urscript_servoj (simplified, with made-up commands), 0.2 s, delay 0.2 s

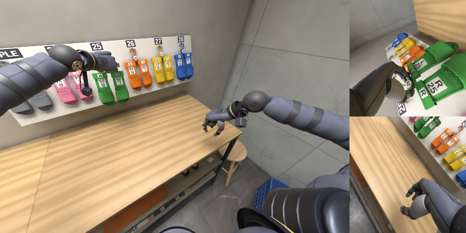R joints 109 95 -105 128 92 -56 -2, 409 -328 133, 0 0 -100, 82 58 0, 16, tips 15 25 125, 15 68 126, 7 43 75, -10 40 66, -21 39 59. L joints 101 23 -85 70 67 -36 -52, 782 51 357, 93 15 -34, -13 99 10, 22, tips 15 -28 124, 23 -64 125, 6 -64 124, -10 -42 56, -22 -41 51. Torso joints 666. Base. Head -22 40. Camera 129 -32 537, 71 -29 -64, -38 -93 0
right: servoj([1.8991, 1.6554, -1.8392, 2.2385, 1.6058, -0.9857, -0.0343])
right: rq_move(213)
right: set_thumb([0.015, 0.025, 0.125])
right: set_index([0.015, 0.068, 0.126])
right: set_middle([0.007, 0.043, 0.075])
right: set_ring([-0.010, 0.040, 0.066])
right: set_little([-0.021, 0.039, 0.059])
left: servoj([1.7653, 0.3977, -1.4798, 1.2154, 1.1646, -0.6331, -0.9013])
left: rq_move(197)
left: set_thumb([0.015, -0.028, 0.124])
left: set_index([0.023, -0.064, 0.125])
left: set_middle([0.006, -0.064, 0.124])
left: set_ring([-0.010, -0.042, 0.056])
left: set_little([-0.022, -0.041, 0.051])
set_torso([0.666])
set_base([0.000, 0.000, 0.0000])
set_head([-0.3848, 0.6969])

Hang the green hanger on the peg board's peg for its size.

right: set_thumb([0.015, 0.024, 0.125])
right: set_index([0.015, 0.069, 0.126])
right: set_middle([0.006, 0.044, 0.074])
right: set_ring([-0.010, 0.041, 0.065])
right: set_little([-0.022, 0.040, 0.059])
left: servoj([1.7407, 0.3622, -1.4434, 1.0825, 1.0902, -0.4895, -0.9084])
left: rq_move(236)
left: set_thumb([0.019, -0.061, 0.110])
left: set_index([0.021, -0.046, 0.119])
left: set_middle([0.005, -0.050, 0.118])
left: set_ring([-0.010, -0.043, 0.056])
left: set_little([-0.021, -0.041, 0.051])
set_base([0.000, 0.000, -0.0002])
set_head([-0.3836, 0.6969])
